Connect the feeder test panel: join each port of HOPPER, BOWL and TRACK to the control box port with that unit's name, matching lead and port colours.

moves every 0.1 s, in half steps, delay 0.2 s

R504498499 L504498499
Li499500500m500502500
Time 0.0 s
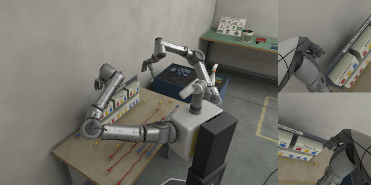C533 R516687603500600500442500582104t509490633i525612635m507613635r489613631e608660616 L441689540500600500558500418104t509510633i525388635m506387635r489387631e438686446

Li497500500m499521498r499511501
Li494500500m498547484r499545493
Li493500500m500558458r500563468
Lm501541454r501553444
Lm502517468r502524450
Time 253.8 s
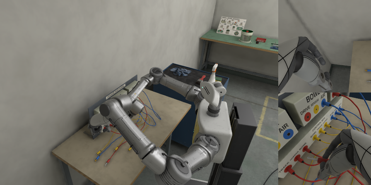C533 R471750546440580495531529591001t518538622i519562624m507549567r489547560e531687595 L452679436499598518600500505010t517468622i518430624m507453580r489457571e530663366

R514472580492532500500t500512496e537468533
R502478568494524500500t500512495e525482523
R488492552498514500500t500508497i502492496e512498512
R477502537500508500500t499505498i501495498
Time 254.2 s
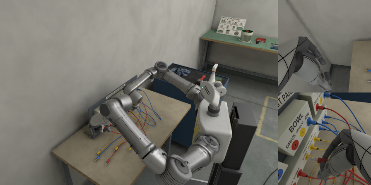C533 R475744564440580505552534579001t518538622i519562624m507549567r489547560e540679604 L452679436499598518600500505010t517468622i518430624m507453580r489457571e530663366

R477504523t499505499
R484502514t499505499
Rt500506498
R502500502t500506498
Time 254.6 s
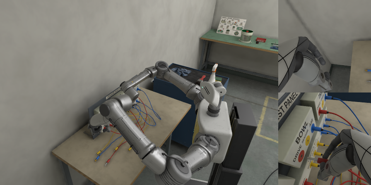C533 R470744571441580507556534576002t517537622i519562624m507549567r489547560e542679606 L452679436499598518600500505010t517468622i518430624m507453580r489457571e530663366

Rt500506498
Rt500506498
Rt500506498m500500501
Rt500506498
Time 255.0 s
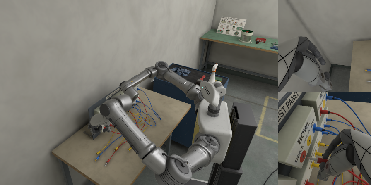C533 R469744571441580508556534576002t517537622i519562624m507549567r489547560e542680606 L452679436499598518600500505010t517468622i518430624m507453580r489457571e530663366

Rt500506498
R502500500t500506498
Rt499506498
Rt499506498
Rt499506498
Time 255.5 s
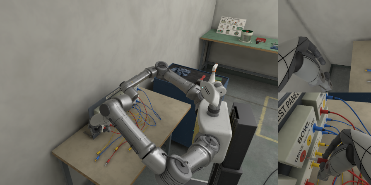C533 R469745571441580508556534576002t517537622i519562624m507549568r489547560e542680605 L452679436499598518600500505010t517468622i518430624m507453580r489457571e530663366

Rt499506498
Rt499506498
R502498504t499506498
R500496506t499506498
R498496508500500502500t499506498
R496498510t499506498
R494498510t499506498
R492498508t499506498
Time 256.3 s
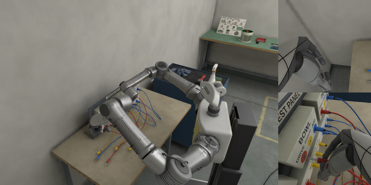C533 R469744572441580508556534576002t517537622i519562624m507549568r489547560e542680606 L452679436499598518600500505010t517468622i518430624m507453580r489457571e530663366

R494498506t499506498
Rt499506498
R502500502502500502500t499506498
Rt499506498
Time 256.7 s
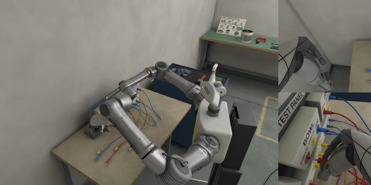C533 R467744573440580508556534576002t517537622i519562624m507549568r489547560e542680606 L452679436499598518600500505010t517468622i518430624m507453580r489457571e530663366

R502498500500500500500t499506498
Rt499506498
R504498502t499506498
Rt499506498
